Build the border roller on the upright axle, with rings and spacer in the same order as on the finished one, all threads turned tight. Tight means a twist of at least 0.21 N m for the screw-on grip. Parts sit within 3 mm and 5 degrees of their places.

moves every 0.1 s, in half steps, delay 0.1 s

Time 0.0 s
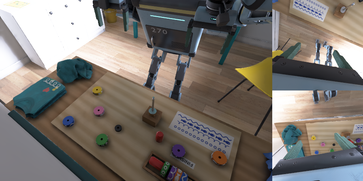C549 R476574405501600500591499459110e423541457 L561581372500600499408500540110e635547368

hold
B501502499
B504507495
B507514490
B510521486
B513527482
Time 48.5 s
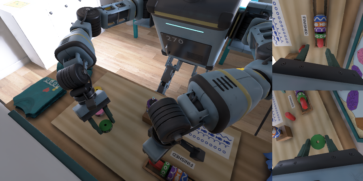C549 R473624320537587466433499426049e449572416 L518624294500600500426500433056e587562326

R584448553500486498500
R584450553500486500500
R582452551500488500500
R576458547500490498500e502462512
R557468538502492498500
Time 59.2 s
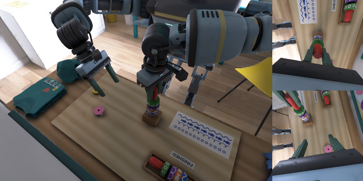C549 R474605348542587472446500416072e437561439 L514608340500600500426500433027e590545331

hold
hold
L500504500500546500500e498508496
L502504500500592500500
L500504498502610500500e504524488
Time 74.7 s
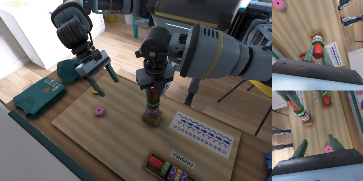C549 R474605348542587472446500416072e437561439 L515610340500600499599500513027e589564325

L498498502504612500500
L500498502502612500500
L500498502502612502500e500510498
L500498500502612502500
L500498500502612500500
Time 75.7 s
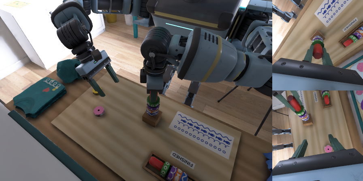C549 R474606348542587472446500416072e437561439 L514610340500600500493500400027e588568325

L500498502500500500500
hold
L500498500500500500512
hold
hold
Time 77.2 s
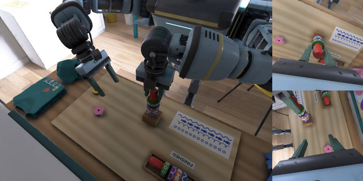C549 R474605348542587472446500416072e437561439 L515609340500600500594500466039e589565325

L500500500500388498500e504486502
L500498502500388498500
L500500500500388498500e498484504
L500502500500388498500
L500498500500386500500
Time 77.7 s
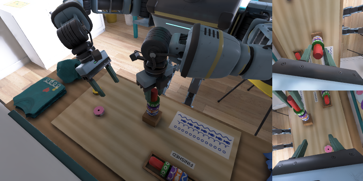C549 R474606348542587473446500416072e437561439 L515610340500600500568500573039e590561326

L500498500498388500500e502482504
L500500500500388498500
L500500502500388498500e500480506
L500502500500388498500
L500500500500388500500
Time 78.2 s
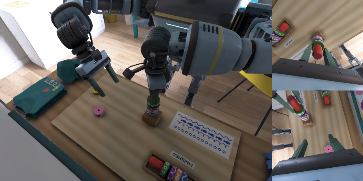C549 R474605348542587473446500416072e437561439 L514609340500600500470500595039e590557327

L500500500500388500500e502480506
L500500500500388500500
L500500500500388498500
L500500500500388498500e500478508
L500500500500388500500
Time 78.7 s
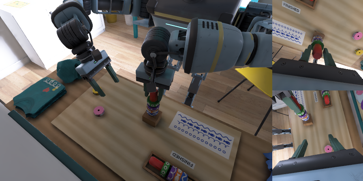C549 R474605348542587472446500416072e437561439 L515610340500600500405500531039e590553328

L500500500500388500500e502474510
L500500500500388498500
L500498500498396498500
L500500500500436500500
L500500500500476500461
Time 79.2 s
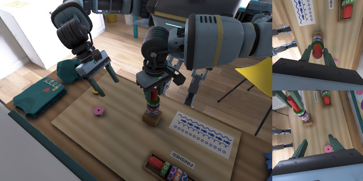C549 R474605348542587472446500416072e437561439 L514609340500600500422500437039e590547331

L500500500500496500500
L500500500
hold
L500500500500508500500
L500500500500548500500e500504498
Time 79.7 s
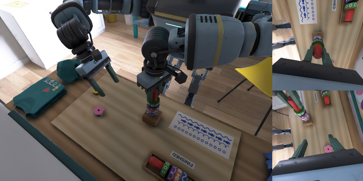C549 R474605348542587472446500416072e437561439 L515609340500600500424500435027e590547331

L500500500500590502500
L500500500502608502500
L500500500502610500500e502524490
L498500500500612502500
L498500500502612502500e502520492
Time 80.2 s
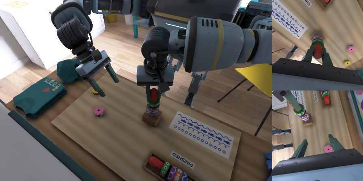C549 R474606348542587473446500416072e437561439 L515609340500600500401500515027e590551329

L498500500502612502500
L498500500502612502500e500518494
L500500500500612502500
L500500502500612502500
L498500502502614502500e502518494
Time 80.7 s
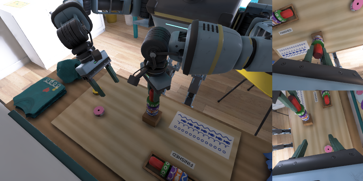C549 R474605348542587473446500416072e437561439 L515610340500600499464501593027e590556327

L498500500502612502500
L498500500502612502500e500514496
L498500502502612502500
L498500502502612502500
L500500502502612502500e502514496
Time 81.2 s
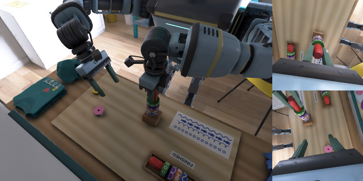C549 R474605348542587472446500416072e437561439 L515610340501600499572500570027e589562325

L500500502502612502500
L500500502502612502500e498510498
L498500502502614500500
L498500502502614500500
L500500502502612502500e498510498
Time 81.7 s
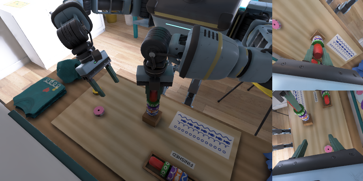C549 R474605348542587472446500416072e437561439 L514610340501600499596499471027e589565325

L500500502502612502500
L500500500502612502500
L500500500502612500500e500510498
L500500500502612500500
L500500502502604500500
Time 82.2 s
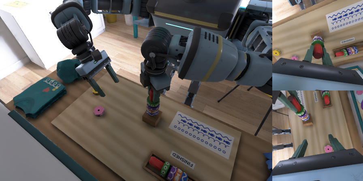C549 R474606348542587473446500416072e437561439 L514610340500600499522499403027e589568325

L500500500502566500500
hold
hold
hold
L500500502500500500512
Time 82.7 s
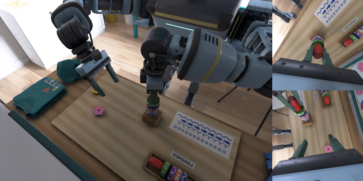C549 R474605348542587472446500416072e437561439 L514610340500600500493500400027e588569324

hold
hold
hold
L500500500502474500500e502494500
L500500500500430500500
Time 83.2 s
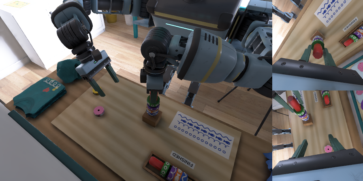C549 R474606348542587472446500416072e437561439 L514610340500600500501500400039e588569324

L500498498500398500500e504486500
L500498500500388498500
L500500500500386498500
L500502500500386498500e502490502
L500500500500386500500
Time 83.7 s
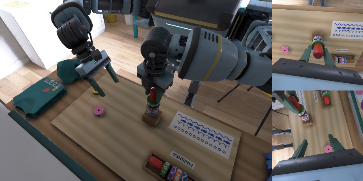C549 R474605348542587472446500416072e437561439 L514610340500600500580500440039e589567325

L500498500498388500500e502486502
L502500500500388498500
L500500500500386498500e504488502
L500502500500386498500
L500500500500388500500e500480504
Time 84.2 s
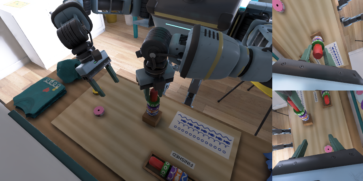C549 R474606348542587473446500416072e437561439 L515610340500600500591500541039e589563325

L500498500500386500500
L500500500500386498500
L500502500500388498500e500486504
L500500500500388500500
L500498500500386500500
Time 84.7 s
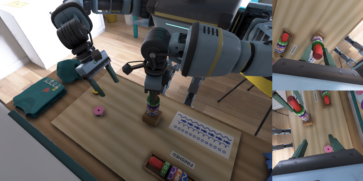C549 R474606348542587473446500416072e437561439 L514610340500600500498500600039e590558326

L500500500500386498500e500480506
L500500500500386498500
L500500500500386498500
L500500500500388500500e502480506
L500500500500388500500
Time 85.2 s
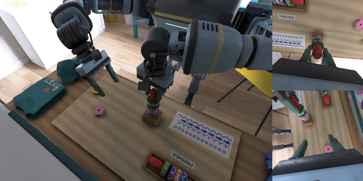C549 R474605348542587472446500416072e437561439 L514610340500600500411500546039e590553328

L500500500500412500500
L500500500500458498500
L500500500500490500461
hold
hold
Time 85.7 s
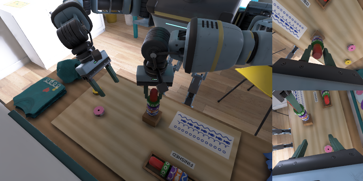C549 R474605348542587472446500416072e437561439 L515610340500600500400500507028e590552328

hold
hold
hold
L500500500500524500500e498498502
L500500500500566500500
L500500500500596500500
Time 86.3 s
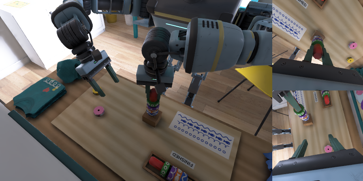C549 R474606348542587473446500416072e437561439 L515610340500600500405500530027e590553328

L500500500500604500500e500516494
L500500500500604502500
L500500500500606502500
L498500500500606502500e500514496
L498500500500606502500
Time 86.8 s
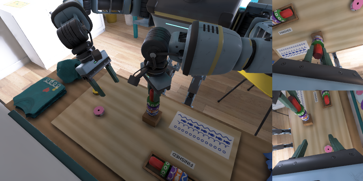C549 R474606348542587472446500416072e437561439 L515610340501600500473500596027e590557326

L498500500500606502500
L498500500502606502500e500514496
L498500500502606502500
L498500502502606504500
L498500502502606504500e504512496
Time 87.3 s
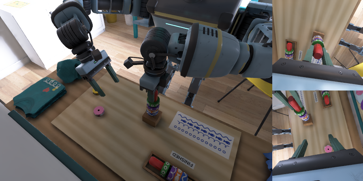C549 R474605348542587472446500416072e437561439 L515610340501600499566500575027e589562325

L498500502502606502500
L498500502502606502500
L500500500502606502500e502514496
L500500500502600502500
L500500502502590502500
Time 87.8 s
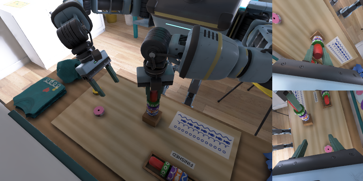C549 R474605348542587472446500416072e437561439 L515610340500600499600500496027e589564325

L498500502502578502500e502508498
L498500500502564500500
L498500500502546500500
L500500500500524500500
hold
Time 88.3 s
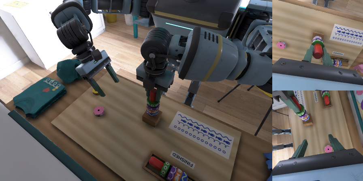C549 R474605348542587472446500416072e437561439 L515610340501600500582499442029e589566325

hold
L498500500500502502540
L498500500500502502540
L500500500500504500540
L500500500500502500527
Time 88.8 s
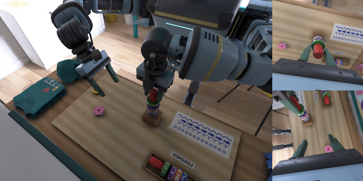C549 R474605348542587472446500416072e437561439 L514610340500600500581500441058e589566325

hold
hold
L502492500
L502476500
L500454500
